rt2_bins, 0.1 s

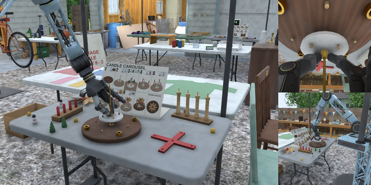R 697 7 100, 24 -48 -85, 91 40 3, 11, tips 0 -19 176, 30 108 170, 0 16 178, -30 108 170. Base. Camera -28 -978 578, 65 69 -30, 72 -69 -1

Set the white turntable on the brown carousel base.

0 128 128 126 128 128 128 255 128 128 128 128 128 128 128 128 128 128 128 128 128 128 128
